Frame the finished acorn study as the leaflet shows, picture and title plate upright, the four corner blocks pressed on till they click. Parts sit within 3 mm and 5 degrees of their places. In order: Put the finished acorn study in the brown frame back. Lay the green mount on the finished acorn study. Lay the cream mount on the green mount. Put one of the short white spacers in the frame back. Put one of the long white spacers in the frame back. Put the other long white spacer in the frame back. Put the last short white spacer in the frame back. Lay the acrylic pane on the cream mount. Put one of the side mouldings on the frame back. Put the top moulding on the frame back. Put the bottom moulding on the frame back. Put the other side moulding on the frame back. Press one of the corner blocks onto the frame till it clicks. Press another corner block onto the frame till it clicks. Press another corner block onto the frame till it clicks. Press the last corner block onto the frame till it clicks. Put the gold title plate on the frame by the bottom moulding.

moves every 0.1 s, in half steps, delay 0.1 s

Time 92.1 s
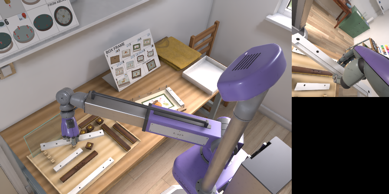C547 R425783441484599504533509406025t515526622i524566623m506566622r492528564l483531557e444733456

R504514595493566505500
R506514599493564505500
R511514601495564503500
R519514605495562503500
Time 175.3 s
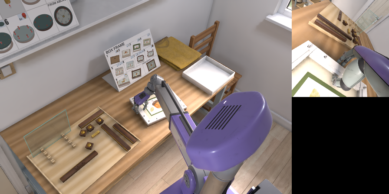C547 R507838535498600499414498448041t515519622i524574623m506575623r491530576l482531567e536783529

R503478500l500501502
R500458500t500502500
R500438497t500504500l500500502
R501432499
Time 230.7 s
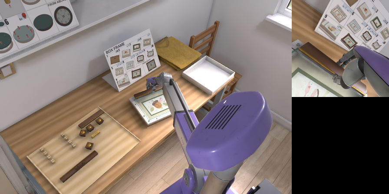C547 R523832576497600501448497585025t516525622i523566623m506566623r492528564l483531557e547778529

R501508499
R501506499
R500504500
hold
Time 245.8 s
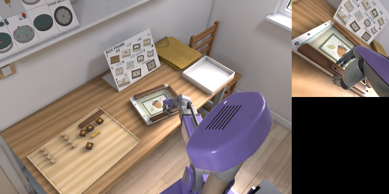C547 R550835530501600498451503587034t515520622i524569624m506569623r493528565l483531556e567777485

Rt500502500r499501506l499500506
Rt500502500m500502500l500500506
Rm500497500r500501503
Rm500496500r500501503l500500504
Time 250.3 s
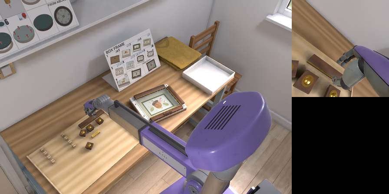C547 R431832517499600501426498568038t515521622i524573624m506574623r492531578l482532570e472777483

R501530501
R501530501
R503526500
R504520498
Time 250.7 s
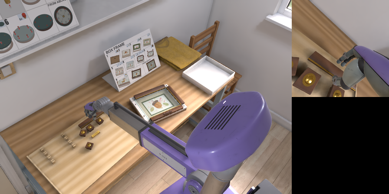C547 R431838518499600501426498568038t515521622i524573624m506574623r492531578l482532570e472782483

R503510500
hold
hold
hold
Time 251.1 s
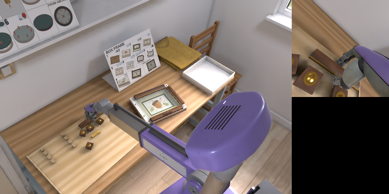C547 R431841518499600501426498568036t515522622i524573624m506574623r492531578l482532570e471785483

Rt500502500i500493500m500498500
Rt500505500i500490499m500495500
Ri500490499
Rt500505500i500492499m500495500
Rt500501500i499499500m500495500
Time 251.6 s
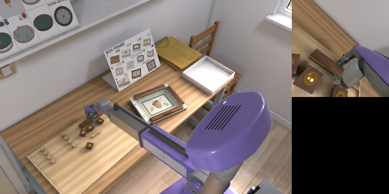C547 R431840518499600501426499568030t515523622i524566623m506570623r492531578l482532570e471785483

Rm500495500
Rt500501499m500495500
Rt500505499i500496500m500499500
Rt500510498i500494499m500498499r500499498l501500499
Rt501515497i499492499m500496498r500499496l501499496
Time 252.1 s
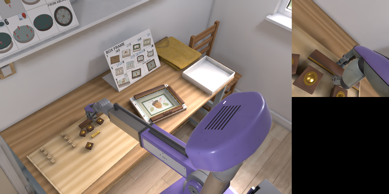C547 R431841518499600501426498568027t515523622i524565623m506566623r492531578l482532570e471785483

R503498500t501516496m500495497l502499496
R503480500i499492499m500494498r500499496l502499496
R503456500r500499496l502500496
R504424501501498501500r500499496l501499496
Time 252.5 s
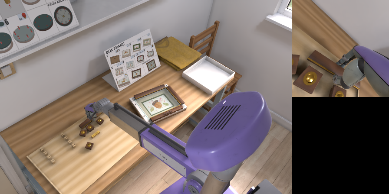C547 R431838518499600501426498568025t515524622i524564623m507565623r492530574l483531565e472784483

R509404505500494500500r500499496l501499496
R534416522500474500500r500499496l500499496
R560446540500454500500
R585476549500442500500t502515496r500499496
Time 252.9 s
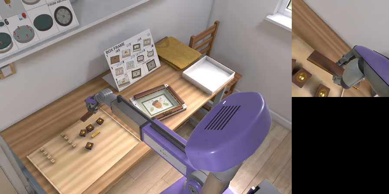C547 R435822521499600501419498559025t514524622i524563623m507565623r492529570l484530560e475770486

R596490545499438501500r500499496l500501499
R611496538499436501500
R624498533499436501500
R632498526500438500500t503515496r500500497l500501499
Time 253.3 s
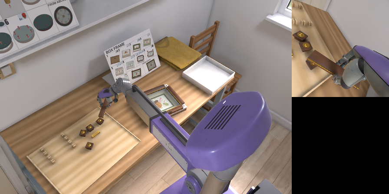C547 R455821529498600501402498519025t514524622i524563623m507565623r492528567l483530558e494768503

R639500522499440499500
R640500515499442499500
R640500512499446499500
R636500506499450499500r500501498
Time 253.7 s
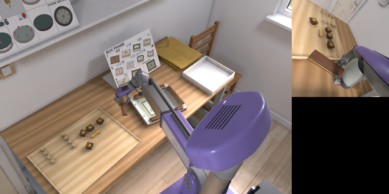C547 R482821534498600501402498478025t515524622i524563623m507565623r492528565l483531557e516768518

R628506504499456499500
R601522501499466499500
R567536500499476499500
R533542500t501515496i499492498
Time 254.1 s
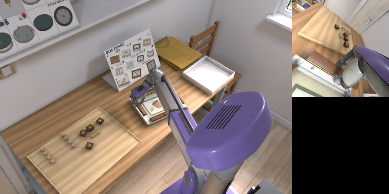C547 R504823535497600500412498452014t516532621i524559622m506562622r492529564l483531557e534769526

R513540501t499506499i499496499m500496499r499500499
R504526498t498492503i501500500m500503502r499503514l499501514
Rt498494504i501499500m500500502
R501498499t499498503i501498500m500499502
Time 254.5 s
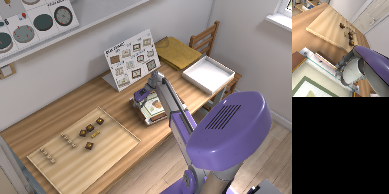C547 R507830535498600499414498449006t516536620i523555621m506560622r492529571l482531563e536776528

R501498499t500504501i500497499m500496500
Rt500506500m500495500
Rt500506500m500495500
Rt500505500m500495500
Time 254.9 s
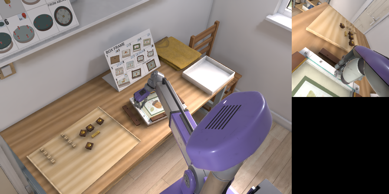C547 R507830535498600500414498450001t515538622i524552620m506556623r491532578l482532570e536776528

Rt500505500m500496500
R501496499t500501499i500501500m500500499
R500484500t500495499i500506501m500506500
R494470500501500501500t500485500i500515503m500512500
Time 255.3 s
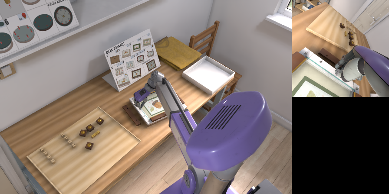C547 R507830535498600499414498450000t515542622i524553620m506553623r491532578l482532570e536776528

R475468507506498502500t500480500i501519502m500517500
R453474514509496505500t500483500i500516501m500517500
R436484521512496505500
R430490521513496506500
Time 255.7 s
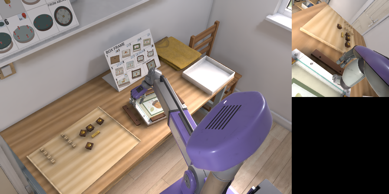C547 R500824537496600504415498448035t515522622i524572623m506572623r491532578l482532570e532771529

R432492522515496508500
R435492519513496506500i500501500
R448494516512498505500
R464496511507498504500
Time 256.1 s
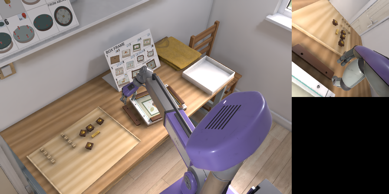C547 R486823542492599512416500446040t515520622i524575623m506575623r491532578l482532570e521770530

R482496505
hold
R501498499501500501500
hold
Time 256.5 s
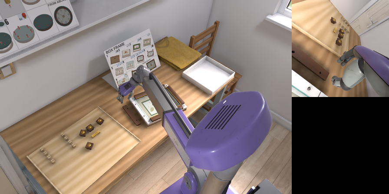C547 R482823543491599514416500445040t515520622i524575623m506575623r491532578l482532570e517770531

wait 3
Rt500497501i499504501m499497499
Rt500488502i497514500m499487495
Rt500479502i496522498m499474482
Rt500477500i495523496m500467468
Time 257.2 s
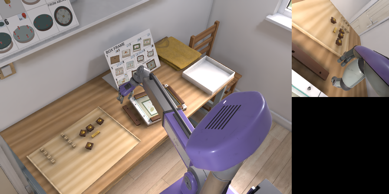C547 R483823543490598515416500445044t515516623i523580623m506571622r491532578l482532570e517770530

Rt500481498i494516495m500475471
Ri498508497
Ri497502499m501496493
Rm501499497
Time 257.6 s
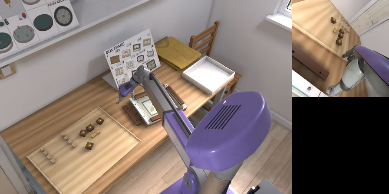C547 R483823543490598515416500445063t515492622i517603619m506537590r491532578l482532570e517770531

Rt500502500i498499500
R501504499t500506500i500496501m500500499
R501514499t500509500i500493502
R501520499t500510500i500491503
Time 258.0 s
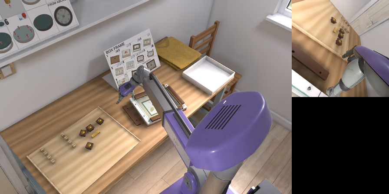C547 R483824543490598515416500445061t515493622i515602619m507537587r491532578l482532570e517770530

R501522499t500511500
R501522499t500511500i500494501
R500524497t500511500i500493501
R500524497t500508500i500491501
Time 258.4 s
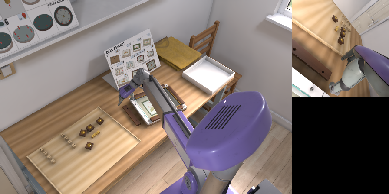C547 R483828543490598515417500445044t515506622i515593622m506537587r491532578l482532570e517774531

R501522499t500506500
R501518499t500504500i500492501
R501514499t500504500i500491501
R501508499t500504500i500492500
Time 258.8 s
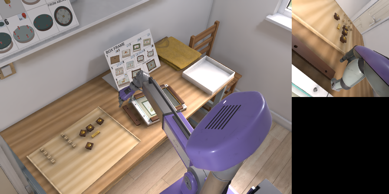C547 R482833543490598515416500445031t515514622i516583623m506537587r491532578l482532570e517779531

R501502499t500505500i500497500
Rt500504500
Rt500499500i499498500
Rt500499500
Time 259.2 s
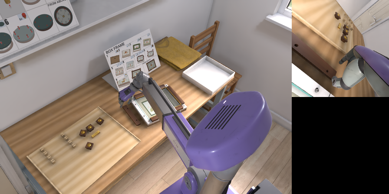C547 R482835543490598515417500445022t515520622i516577623m506537587r491532578l482532570e517780531

Rt500501500
Rt500506499i500494499m500499499r500499499
R501502499t500502500i500499500m500499500r500499500
R501510499i500501500m500500501
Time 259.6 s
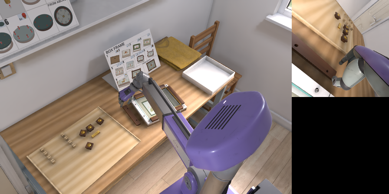C547 R482835543490598515416500445019t515521622i515573623m506536587r491532578l482532570e517780531

R501518499m500501500
R501520499
R501518499
R501516499
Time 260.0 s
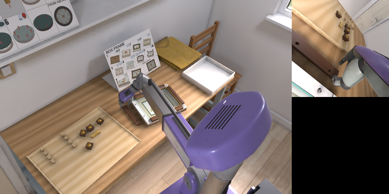C547 R482838543490598515416500445019t515521622i515574623m506537587r492531578l482532570e517783531

R501516499
R501516499
R501510499
hold
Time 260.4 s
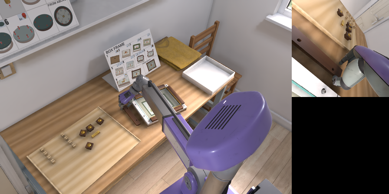C547 R482842543490598515416500445020t515521622i515574623m506537586r492531578l482532570e517786531

hold
Rt500503500i500498500
Rt500506500i500495500
Ri500495500
Rt500505500i500494500
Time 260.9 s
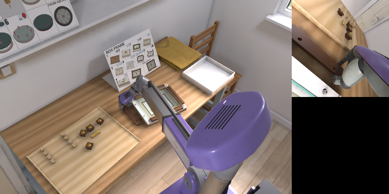C547 R482842543490598515416500445015t515524622i515571623m506537586r492531578l482532570e517787531

Rt500505500i500494500
Rt500501500i500497500
Rt501505498i501494499m500499498r500500497l501500499
Rm500498496r500499496l501499497
Rt501507498i501494499m500498496r500499496l501499496
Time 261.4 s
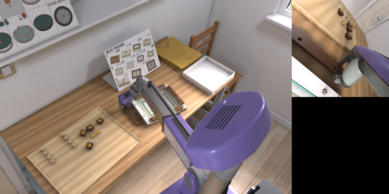C547 R482842543490598515416500445011t515526622i515568623m506536586r492531577l482532570e517787531

Rt500506499m500498496r500499496
R501496499m500498496r500499496l501500497
R503480497
R504462493500498500500
R506442487m500500498r500500497
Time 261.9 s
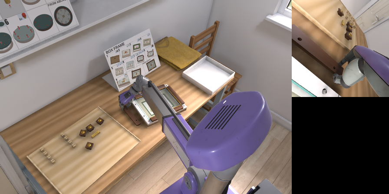C547 R482841543490598515416500445009t515526622i515567623m506534580r492529573l483531565e517786531

R509432481499498499500
R513426474
R517428469
R521432465
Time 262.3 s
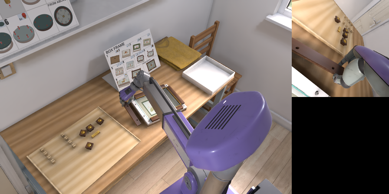C547 R484829539491599514417500444009t515526622i515567623m506534578r492530571l483531564e518774527

R526438462
R530442457
R533446451497500500500
R534452447
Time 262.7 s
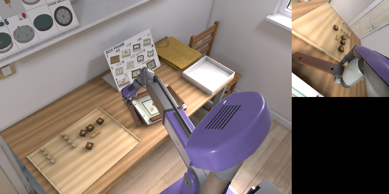C547 R489816532491599514417500444009t515526622i515567623m506534578r492530571l483531564e523763519

R536460444
R539462444499500499500
R537460447
R525448463
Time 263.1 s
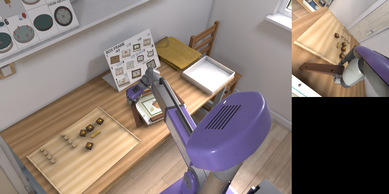C547 R496807521491599514417500444009t515526622i515567623m506534578r492530571l483531564e530756509

R512436484
R504440496
R501454499
R501474499
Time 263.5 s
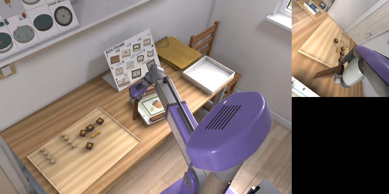C547 R499796516491599513417500444009t515527622i515567623m506534578r492530571l483531564e532746504

hold
hold
R500498500
hold
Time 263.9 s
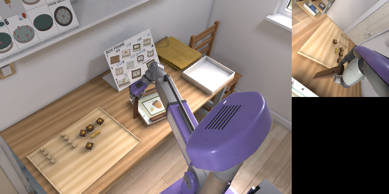C547 R499793516491599513417500444009t515527622i515567623m506534578r492530571l483531564e532744504

hold
hold
R501500499
hold
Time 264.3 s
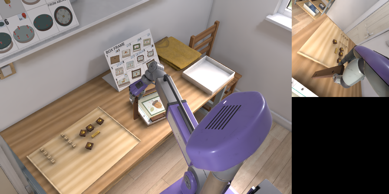C547 R499793516491599513417500444009t515526622i515567623m506534578r492530571l483531564e532744504

hold
Rt502506498l501500500
hold
hold
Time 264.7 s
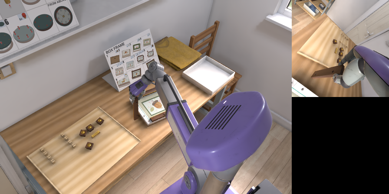C547 R499793516491599513417500444009t515526622i515567623m506534578r492530571l483531564e532744504

R500498500501508501500t501511497i501490499m500500499r500500498l501500500
R496498502501520501500t500513497i501489498m500499496r500499496l501500497
R490498505504534501500i501488498
R488498508506544502500m500499496r500499496l501500496
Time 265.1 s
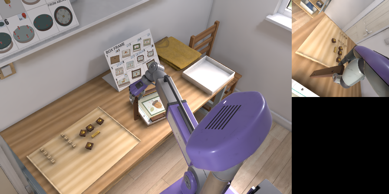C547 R499793516492599514414500449009t516527622i515567623m506534577r492529570l483531562e533744503

R488498508507550501500m500499496r500500496
R485498508507552501500
R485498508509554502500m500500497r499500497l500500498
R485500508509554502500
